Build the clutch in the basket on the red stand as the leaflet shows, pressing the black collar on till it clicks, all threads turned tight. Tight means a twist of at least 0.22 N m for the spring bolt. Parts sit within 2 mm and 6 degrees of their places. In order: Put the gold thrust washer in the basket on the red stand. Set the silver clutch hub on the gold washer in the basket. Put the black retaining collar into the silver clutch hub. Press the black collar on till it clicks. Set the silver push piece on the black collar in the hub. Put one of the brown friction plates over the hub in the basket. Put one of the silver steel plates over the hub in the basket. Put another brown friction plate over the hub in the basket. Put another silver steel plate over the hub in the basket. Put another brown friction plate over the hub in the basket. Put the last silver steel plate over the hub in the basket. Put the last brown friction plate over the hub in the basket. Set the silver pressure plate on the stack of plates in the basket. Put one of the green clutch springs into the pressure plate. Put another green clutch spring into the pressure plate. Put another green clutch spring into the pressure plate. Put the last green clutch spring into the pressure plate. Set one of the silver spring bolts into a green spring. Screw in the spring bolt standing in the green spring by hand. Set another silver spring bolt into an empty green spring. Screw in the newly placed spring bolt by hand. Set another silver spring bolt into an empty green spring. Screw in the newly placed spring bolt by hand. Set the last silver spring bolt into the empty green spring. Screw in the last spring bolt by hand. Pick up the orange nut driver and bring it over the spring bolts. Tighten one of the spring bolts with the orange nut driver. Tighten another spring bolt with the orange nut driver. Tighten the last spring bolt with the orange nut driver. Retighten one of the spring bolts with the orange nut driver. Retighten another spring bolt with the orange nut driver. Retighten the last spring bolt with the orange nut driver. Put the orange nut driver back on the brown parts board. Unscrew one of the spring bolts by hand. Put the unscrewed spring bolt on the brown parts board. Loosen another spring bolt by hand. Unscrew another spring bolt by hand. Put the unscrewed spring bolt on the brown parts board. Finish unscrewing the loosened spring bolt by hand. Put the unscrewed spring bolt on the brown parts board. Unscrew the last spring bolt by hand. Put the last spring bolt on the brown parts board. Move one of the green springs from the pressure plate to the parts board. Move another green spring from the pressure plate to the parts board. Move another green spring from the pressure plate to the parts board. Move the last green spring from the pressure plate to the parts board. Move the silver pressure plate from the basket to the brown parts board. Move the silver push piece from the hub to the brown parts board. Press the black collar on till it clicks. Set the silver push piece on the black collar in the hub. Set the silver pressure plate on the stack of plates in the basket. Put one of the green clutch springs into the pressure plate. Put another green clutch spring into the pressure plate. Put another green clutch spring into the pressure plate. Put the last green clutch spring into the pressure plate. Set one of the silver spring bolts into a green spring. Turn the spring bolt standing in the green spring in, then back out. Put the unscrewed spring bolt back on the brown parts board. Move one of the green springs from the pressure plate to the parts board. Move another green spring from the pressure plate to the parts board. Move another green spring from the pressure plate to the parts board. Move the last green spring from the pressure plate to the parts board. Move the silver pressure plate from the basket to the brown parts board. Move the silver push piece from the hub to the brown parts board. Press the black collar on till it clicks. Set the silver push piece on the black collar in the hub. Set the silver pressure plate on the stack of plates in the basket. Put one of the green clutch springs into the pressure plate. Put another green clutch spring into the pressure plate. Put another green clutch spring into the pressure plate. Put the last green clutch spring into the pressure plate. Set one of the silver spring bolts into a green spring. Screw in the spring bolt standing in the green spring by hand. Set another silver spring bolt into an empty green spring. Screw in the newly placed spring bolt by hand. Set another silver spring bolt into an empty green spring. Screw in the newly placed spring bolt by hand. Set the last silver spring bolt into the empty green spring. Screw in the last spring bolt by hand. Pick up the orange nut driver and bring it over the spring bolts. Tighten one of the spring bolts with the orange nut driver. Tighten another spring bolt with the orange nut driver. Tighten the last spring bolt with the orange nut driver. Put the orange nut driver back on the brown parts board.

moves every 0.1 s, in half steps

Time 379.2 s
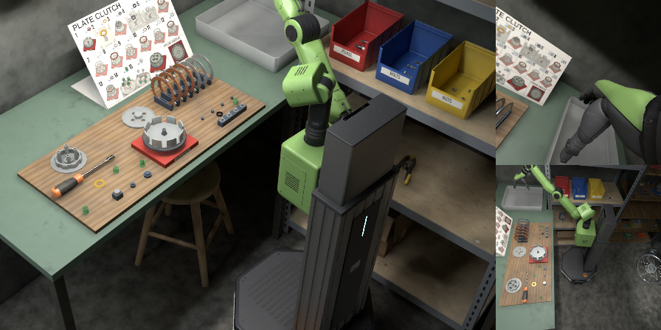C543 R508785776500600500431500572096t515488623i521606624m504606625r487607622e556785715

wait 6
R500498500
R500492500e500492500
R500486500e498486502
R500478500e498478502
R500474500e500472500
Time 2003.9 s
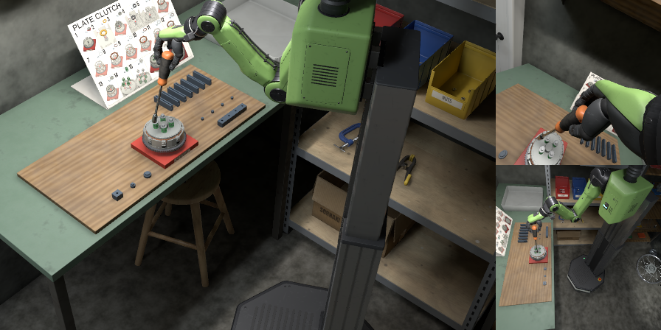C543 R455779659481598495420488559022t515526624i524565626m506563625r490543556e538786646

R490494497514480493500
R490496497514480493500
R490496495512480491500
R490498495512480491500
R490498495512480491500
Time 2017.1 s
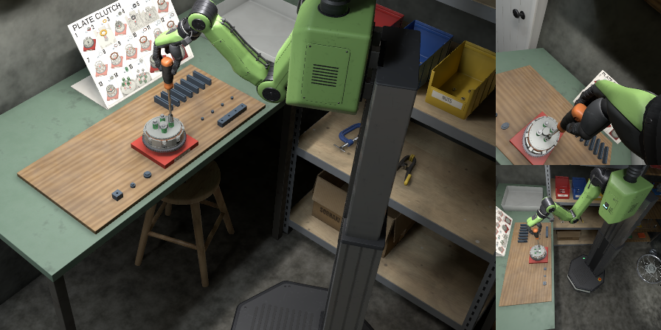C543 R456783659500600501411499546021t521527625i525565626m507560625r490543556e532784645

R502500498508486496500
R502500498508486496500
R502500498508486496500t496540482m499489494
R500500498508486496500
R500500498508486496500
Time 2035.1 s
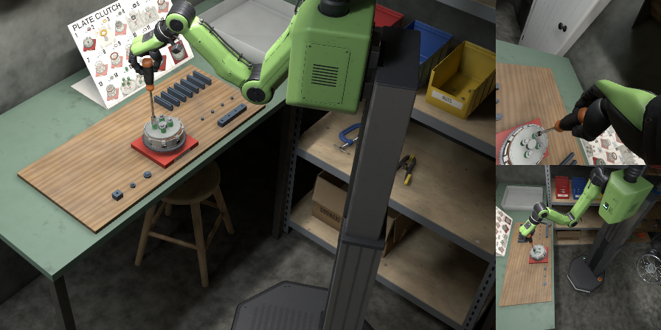C543 R441784656501598520400500506021t509526624i523562625m507562625r490543556e521781638

hold
hold
Rt510538484
hold
R502498508502500500500
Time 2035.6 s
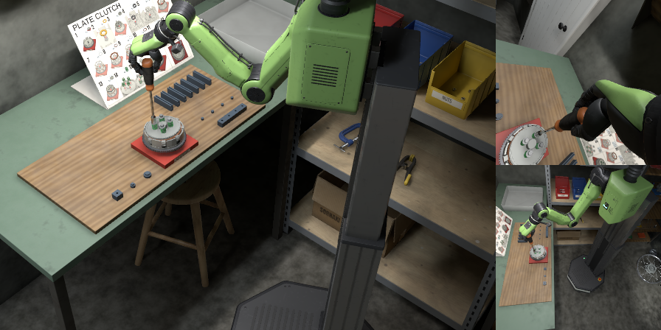C543 R441784656501598520400500506021t511526624i523562625m507562625r490543556e521781638

hold
R500500506t509538484
hold
hold
hold
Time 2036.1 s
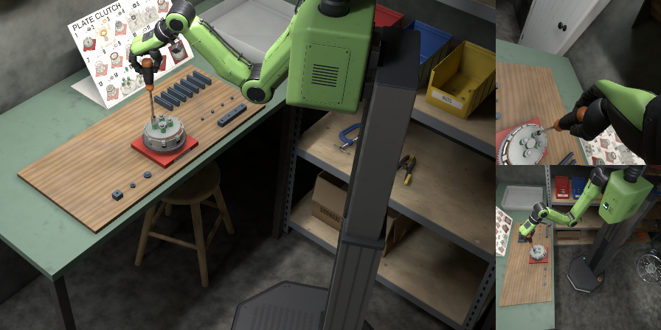C543 R441784657501598521400500506021t513526625i523563625m507562625r490543556e521781639

hold
Rt508533487i498482493m498486493
R502500504504496500500t508530490i498484495m498488495
R502500502506492500500t507527491i498485495m499490495
R502500502510488499500t505525492i498486495
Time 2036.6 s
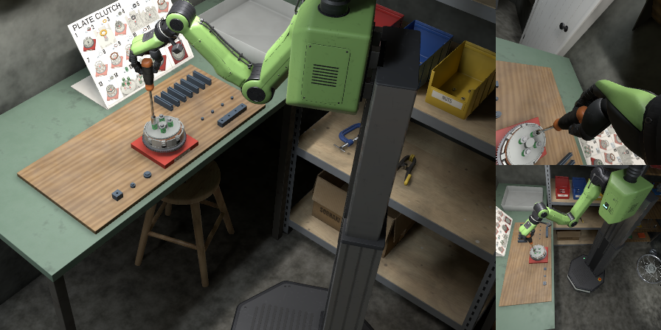C543 R441784657501597523400500504022t516526625i524564626m506561625r490543556e521781639

R502502500510486499500t503523493i498486496m500492496
R502502500512486499500t502522494
R502502500512486499500t501521494m499493497
R500502500512484499500
R500502500512486501500t501521494i498486496m500494497
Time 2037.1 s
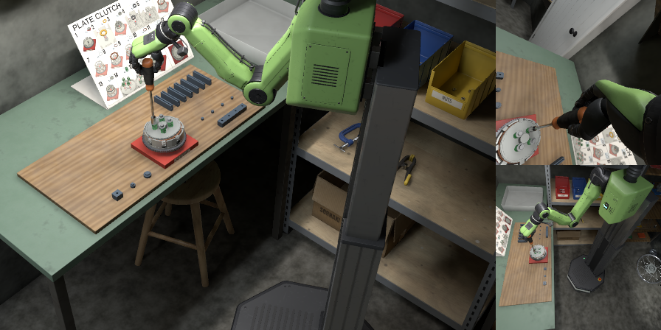C543 R442784657497595531400500491022t517526625i524565626m506561625r490543556e522782637

R502502500510488501500
R502502502508490500500t500520495
R500502502504496500500
R500502504498504500500i498487496
R500502504496508498500
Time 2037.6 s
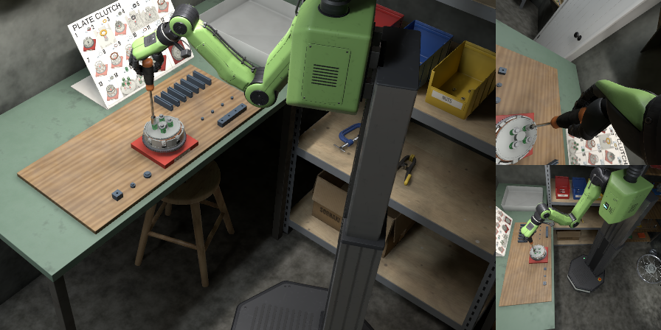C543 R442784657495593535401500486022t517526625i524564626m506562625r490543556e523782637

R500500504496508498500
R500498502
R500494502
R500490502
R500486502
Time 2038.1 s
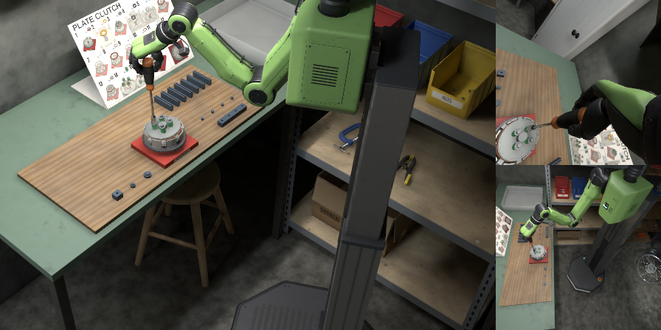C543 R442783657497594533401500489022t516525625i525564626m506562625r490543556e522782637

R500486502
R500486502
hold
hold
hold
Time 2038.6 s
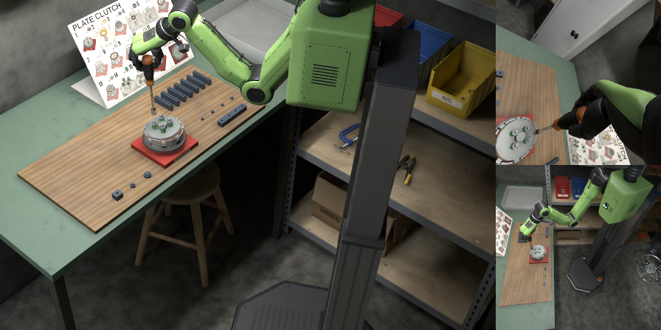C543 R442781658496594533401500489022t516525625i525564626m506561625r490543556e521781638

hold
hold
hold
R500500498
R500500496498500500500
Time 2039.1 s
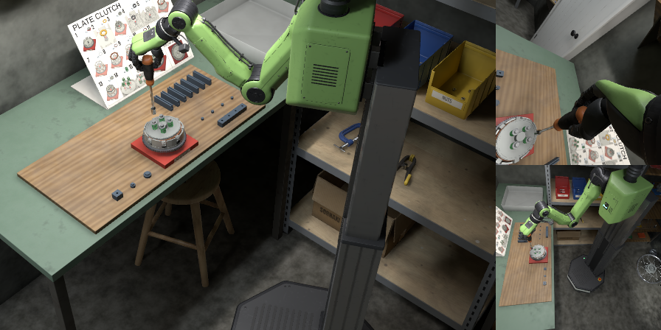C543 R442781658496594533401500489022t516525625i525564626m506561625r490543556e521781638

hold
R500498498
hold
hold
R504498500498504500500
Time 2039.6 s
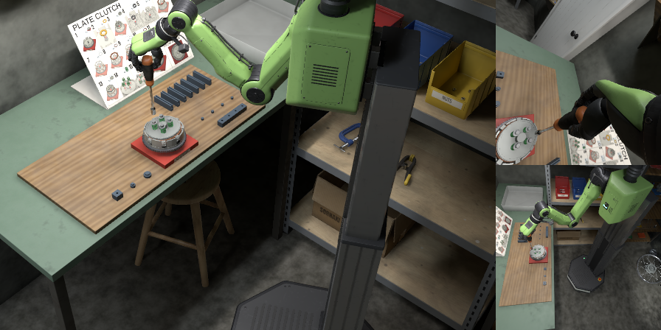C543 R441781657497594533401500489022t516525625i525564626m506561625r490543556e521781638

R508494500496508500500
R514492501494512502500
R516492503492514502500
R518494503490516503500
R518496503490518503500
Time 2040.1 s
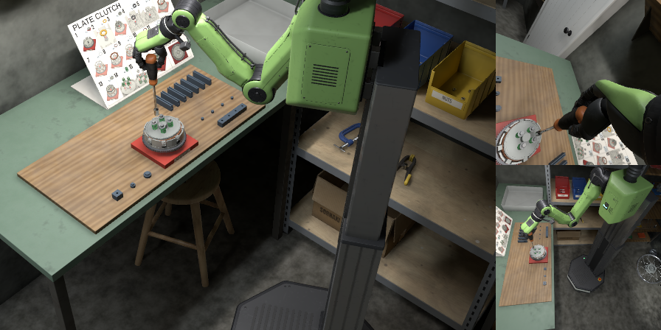C543 R445779657498596527400498499022t516525625i525564626m506561625r490543556e522782639

R518500503490518503500
R518502503490518501500
R514502501492514500500t501520494m500495498
R510502501494510500500
hold
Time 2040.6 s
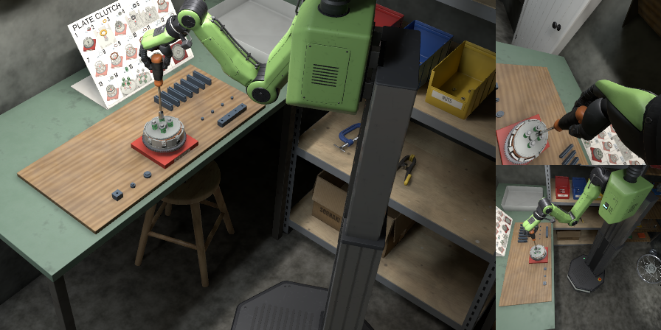C543 R449780657500598519401497513022t515526625i525564626m507562625r490543556e525782641

R502500500
hold
hold
hold
R500506502498504502500
R502514506t503520494m499494498
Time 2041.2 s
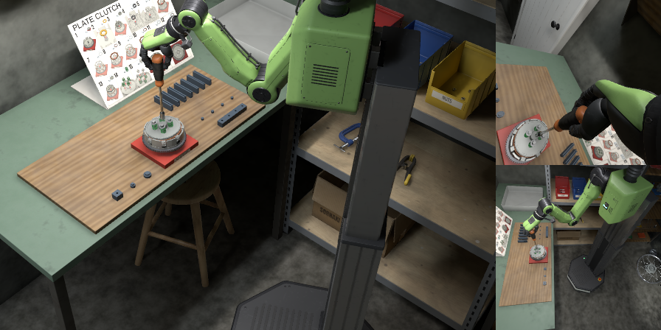C543 R449780658500598519401497514022t515526625i525564626m507562625r490543556e526783641

R502524506500504502500
R502528502
R500524500500500500500
R500516498
hold
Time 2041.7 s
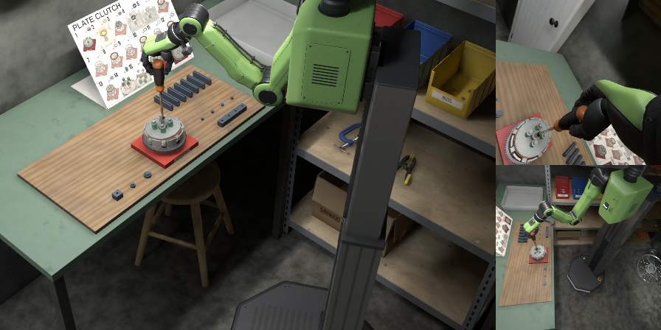C543 R449785658499598519401496516022t515526625i525564626m506562625r490543556e529784641

hold
hold
hold
Rt505520495i497487496
hold
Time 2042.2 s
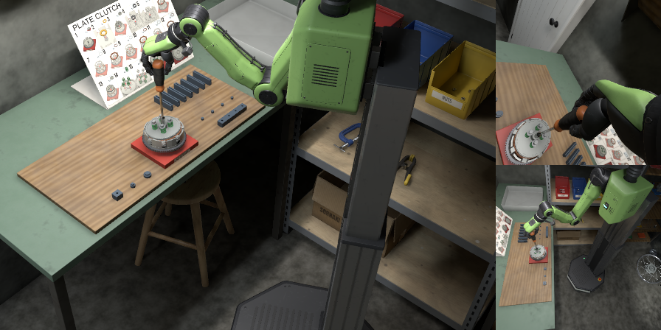C543 R449785658499598519401496516022t514526625i524564626m506562625r490543556e530784641

hold
R500506500498504500500
R502506502494508500500
R502506502492512500500
R502506502490516501500
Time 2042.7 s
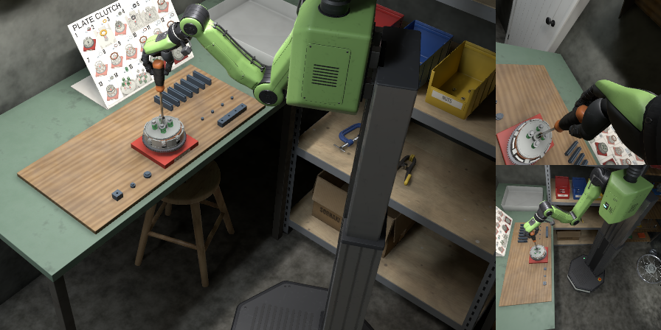C543 R449785658499599516402496520022t515526625i524564626m506562625r490543556e530784641

R500506502488518503500
R502506502488518503500
R502506502488518503500
R502506502488518503500
R502506502488518505500
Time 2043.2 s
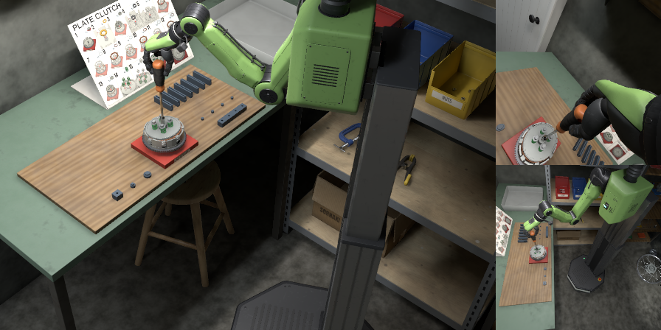C543 R450785658498600506407496535022t515526625i524565626m506562625r490543556e530784642

R502506502488518505500
R502506502488516505500
R502506502490516505500
R502506502488516505500
R502506502488518507500
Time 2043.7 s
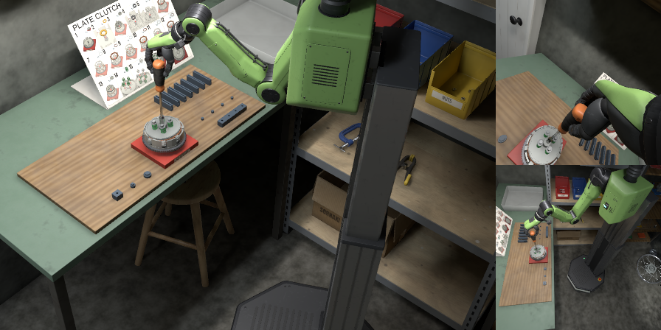C543 R450786659493600497413496549022t516526625i524565626m506562625r490543556e532784643

R502506502488518507500
R502506502488516507500t502520495m500495499
R502506500488516507500
R502506500488516509500
R502506502488516509500
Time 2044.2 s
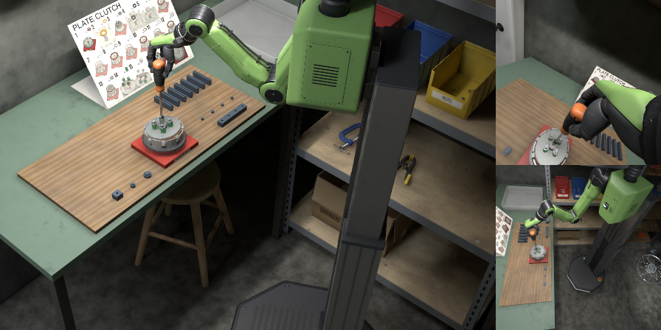C543 R450786659486598489422495562022t516526625i524565626m506562625r490543556e534785644

R502506502488516509500
R502506502488516509500
R504506500488516509500
R504506500489514511500
R502506500491514511500
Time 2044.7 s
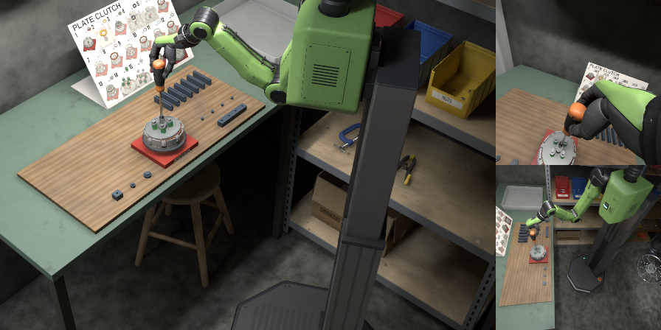C543 R451786659476596483431496572022t516526625i524565626m506562625r490543556e538786645

R502506500489514511500
R502506502489514513500
R502506502489514513500
R504506500489514513500
R504506500489512513500t501519494i498485495
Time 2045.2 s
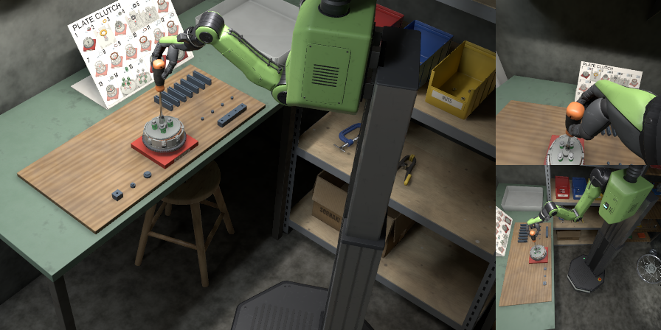C543 R451786659464591478441496581022t516526625i524565626m506562625r490543556e543787645

R504506500491512515500
R502506502491512515500
R502506500489510515500
R502504500491508513500
R502504500493506510500
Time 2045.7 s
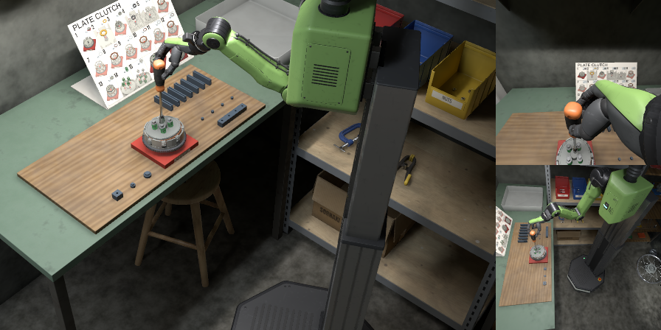C543 R452786659451584475449496586022t515526625i524565626m506562625r490543556e550788646

R500504500498502504500
R498502500502498498500
R496500498504496492500
R496500498505494490500
R496500498505494490500
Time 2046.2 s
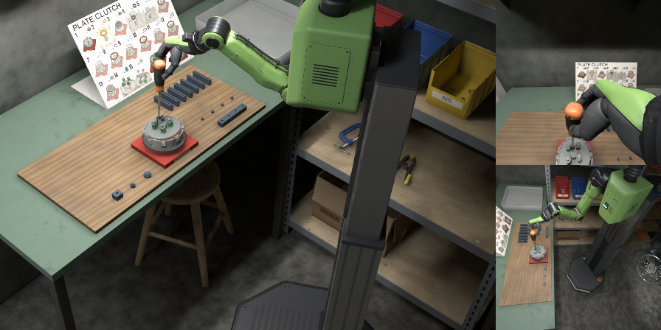C543 R451786659454585475448497585022t515526624i524564626m506562625r490543556e549788645

R496500498506494492500
R498500498506492492500
R498500500506492492500
R498500500506494492500
R498500498504494494500
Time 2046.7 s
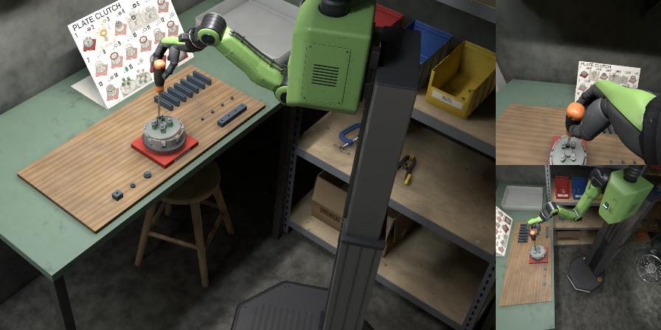C543 R451786659462590477443496582022t515526624i524564626m506562625r490543556e544787645

R498492498502496496500
R498482500
R498470500500500500500
R500468498
R498476494502498498500
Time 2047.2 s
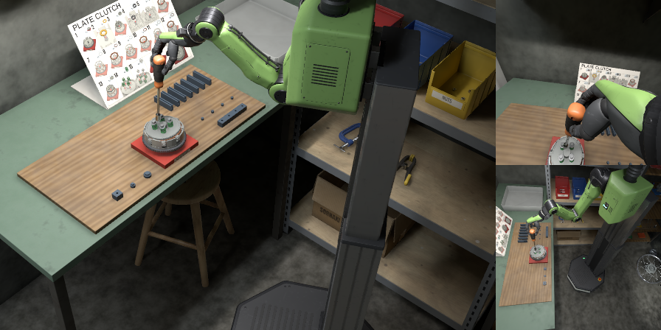C543 R451782659464591478442497581022t514526624i524564626m506562626r490543556e540786646

R497488490502494496500
R495496488504492494500
R495498486504490494500
R493498486504490494500
R495498486502490494500
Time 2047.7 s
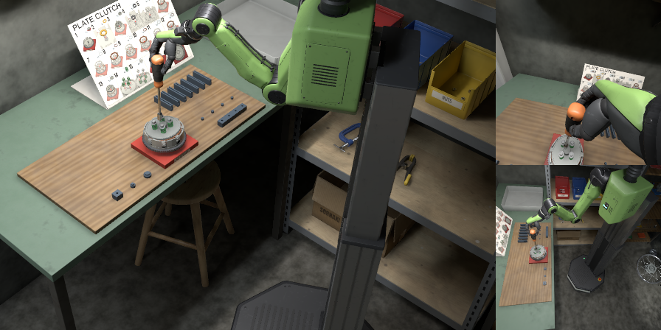C543 R450780656470593478436498577022t514526624i524564626m506563626r490543556e536786644

R495498488502490494500
R495500488502490494500t504519495
R495500488502492496500
R497498490502492496500
R498498494
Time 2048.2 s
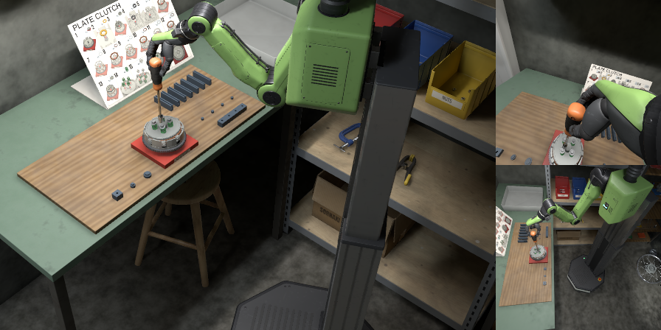C543 R449780653477595478430499571022t515526625i524564626m506562626r490543556e532785641

hold
hold
hold
hold
R498498496500498498500
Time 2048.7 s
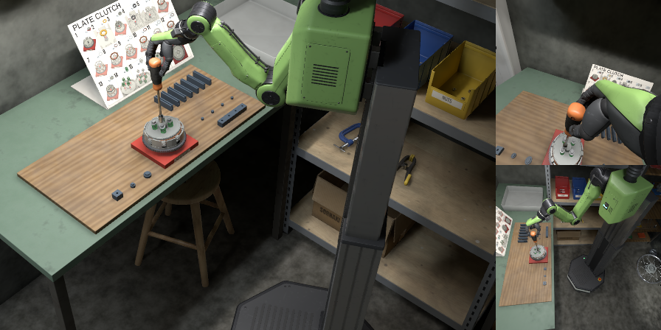C543 R449780653477595478429500571022t515526625i524564626m506562626r490543556e532785641

R494500494500496496500
R490500493500494494500
R487502491500492494500
R487500491500492494500
R492502492500494494500
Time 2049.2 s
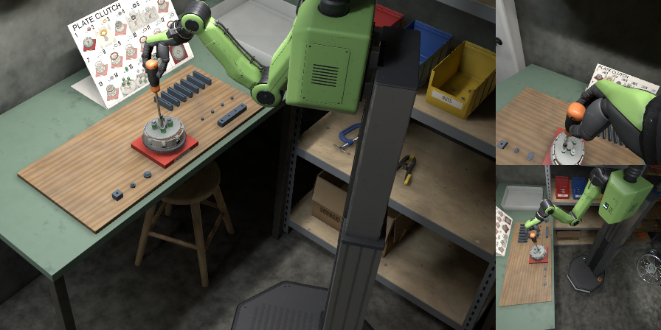C543 R447781651483596477426503567022t515526625i524564626m506562626r490543556e528784639

R496500496
R498500498500498500500
hold
hold
hold
R500500500
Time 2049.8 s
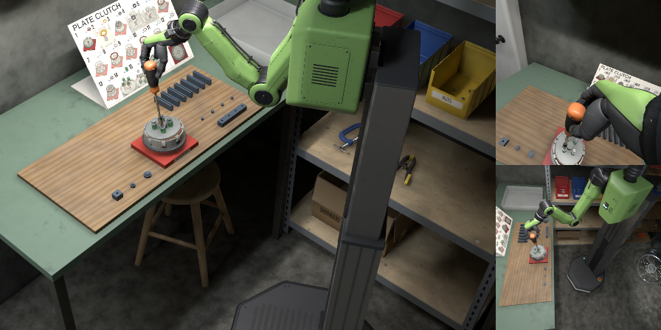C543 R446781650485596477425504566022t515526625i524564626m506562626r490543556e526783639

R502502502500502500500
R502506502
R502508502
hold
hold
hold
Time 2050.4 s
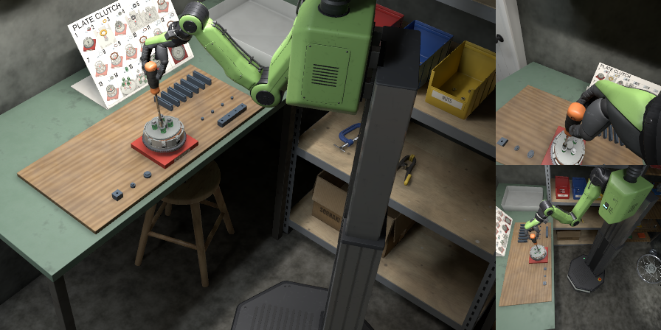C543 R446782651484596477425504566022t515526625i524564626m506562626r490543556e528784639

hold
hold
hold
R502502500
R502504500
R502504500
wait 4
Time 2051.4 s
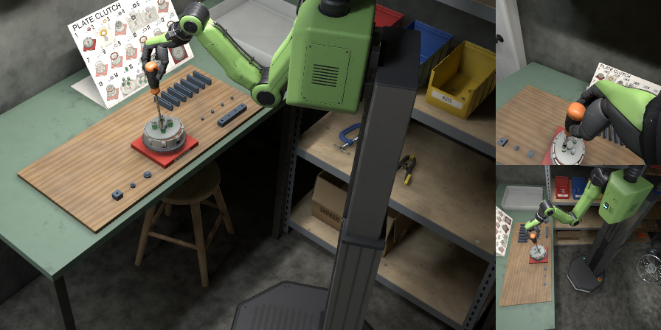C543 R447782651484596477425504567022t515526625i524564626m506562626r490543556e528784639

hold
R500504500502498498500
R500504500504494496500
R498504500504494496500
R498504500504494496500
R500504500504492494500
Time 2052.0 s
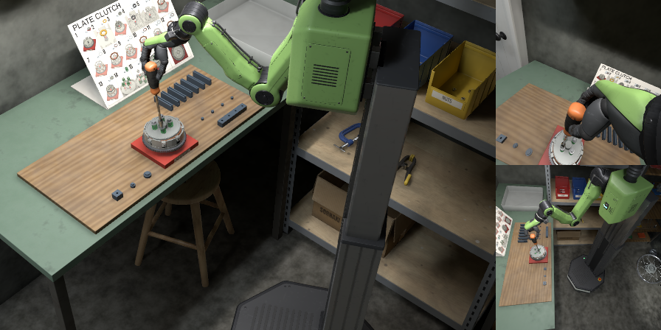C543 R447782651487597479423504564022t516526625i524564626m506562626r490543556e527784639

R500504500504492494500
R498504500504492496500
R498504500504492496500
R500504500504492496500
R500504500504492496500
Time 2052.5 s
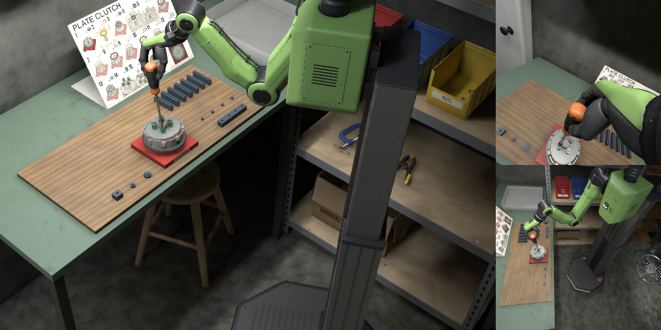C543 R446782651492598482419504559022t516526625i524564626m506562626r490543556e525783639

hold
hold
hold
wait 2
R502502500498502500500
R502502502498504502500
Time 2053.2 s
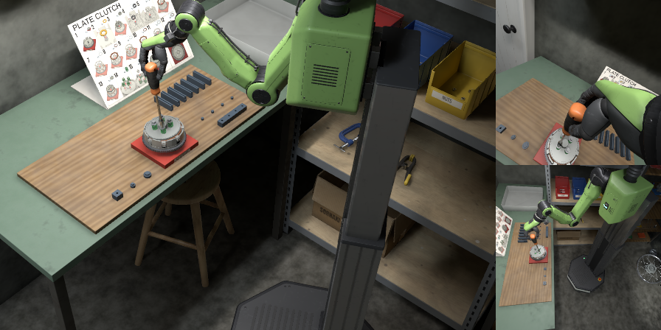C543 R446783651493598482418505557022t516526625i524564626m506562626r490543556e525783639

R502502502496506502500
R502502502496506502500
R500502502496508502500
R500502502496508504500t502519495i498487496m500494497
R502500500496508504500
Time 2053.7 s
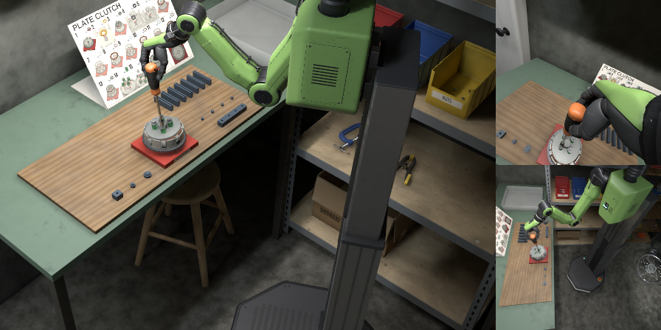C543 R447783651489597479422505562022t515526625i524564626m506562626r490543556e527783639

R502498500496506504500
R502498500496506504500
R502500500496506504500
R500500500496508504500
R500500500496506504500
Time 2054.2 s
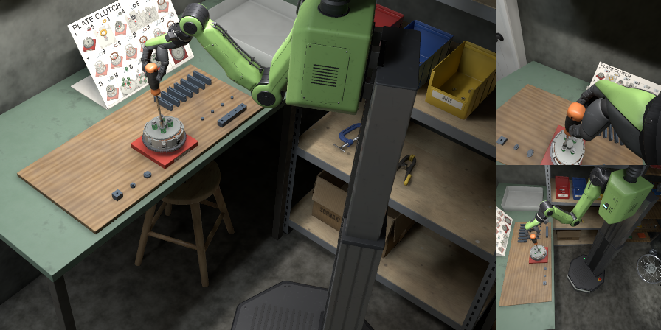C543 R447783651484596477426504567022t515526625i524564626m506562625r490543556e528784639

R502500500496506504500
R502498500496506504500
hold
hold
R500500500
hold
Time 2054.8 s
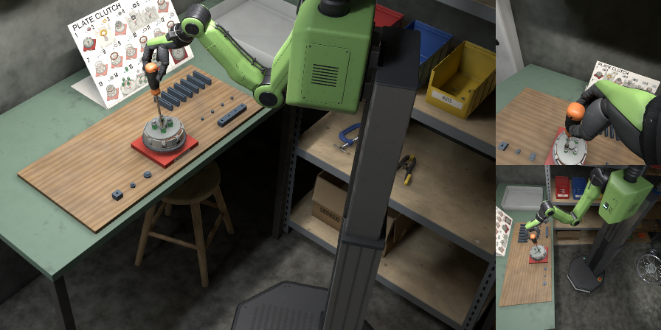C543 R447783651481595475428504570022t515526625i524564626m506562625r490543556e530785639

hold
R500502500
R500504500
hold
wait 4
Rt504529491i497482494m499490496
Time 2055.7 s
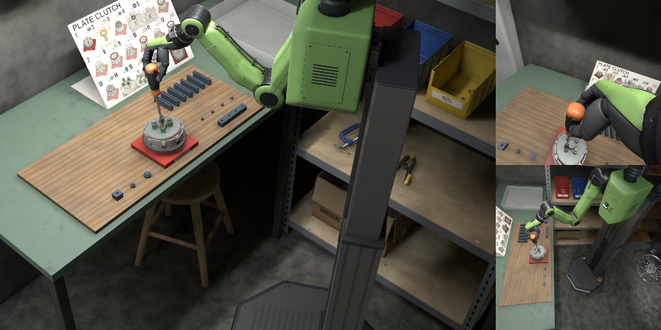C543 R447784651481595475428504570022t515526625i524564626m506562625r490543556e530785639

Rt505537485i497478491m499486493
R500500498502496502500t505537485i497477491m499485493
R500500498506492502500t505537484i496476490
R500498498508490500500
R500498498508490500500
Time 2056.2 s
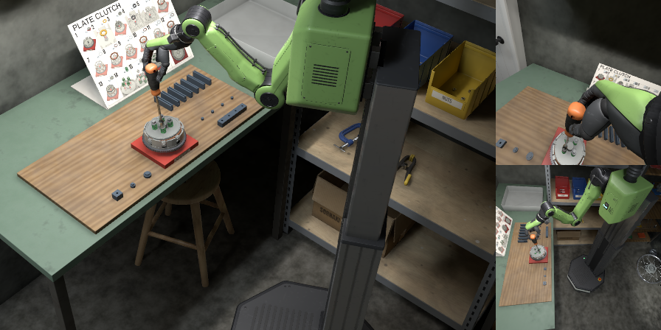C543 R447784651482596478425501566021t516527624i522565626m505561625r490543556e530785639

R498500498508490498500
R498500500508488496500
R500498500508488494500
R500498500508488494500
R498500498508488496500t502537485i499475490
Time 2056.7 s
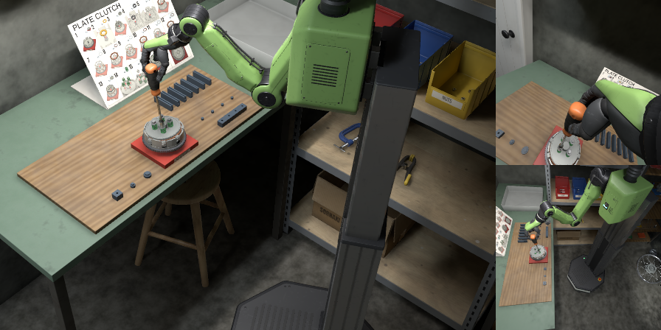C543 R447784651488598483418500558021t517527625i521565626m505561625r490543556e529784638

R498500498508488496500
R500500500508488496500
R500498502508488496500
R500498500508488496500
R498500498508488496500
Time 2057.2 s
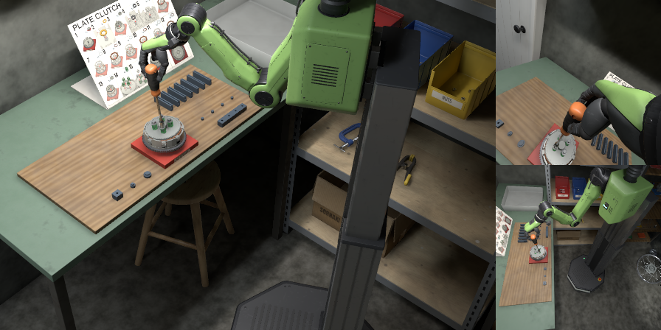C543 R447784651494599488413500549020t518527625i524565626m505560625r490543556e527784638

R500500498508486496500t499537484
R500500498510486495500
R500500498510486497500t497537484m500489494
R500500498508486498500
R500500498508486496500
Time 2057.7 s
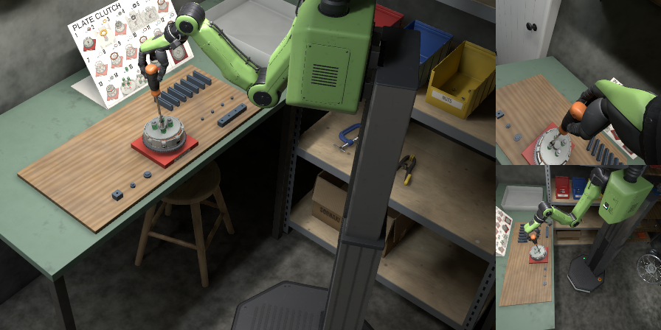C543 R447784651497600495408500539020t520527625i524565626m505559625r490543556e526783637

R500500498508486496500
R500500496508486498500t494537484m500489495
R500500496508484498500
R500500496510484497500
R500500496508484496500t494537484
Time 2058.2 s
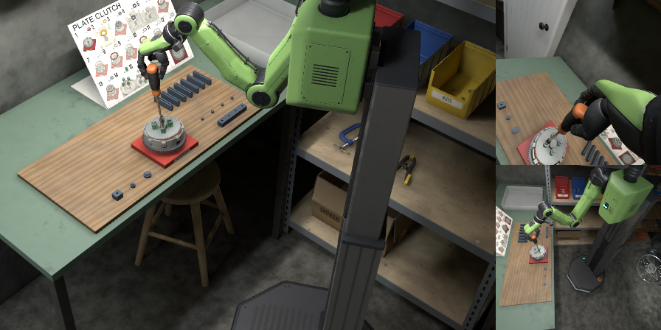C543 R447784651500600502404499528019t510528624i525563626m506562626r490543556e525783637

R500500498508486498500t502535485m500485492
R498500500508488498500t508535486i495479491
R500500500508488498500t512535486i495480492m499483491
R500500500508488498500
R502500500508488498500t514536486
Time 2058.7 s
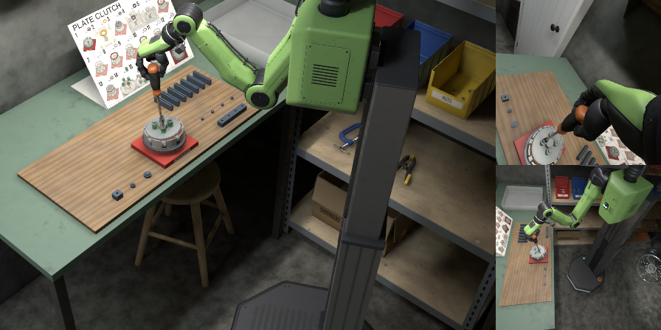C543 R446784650501600508402500517018t506528624i525561625m506562626r490543556e524783635

R500500502508490500500
hold
R500500504502498500500t513537485i496479491m500484492
hold
hold
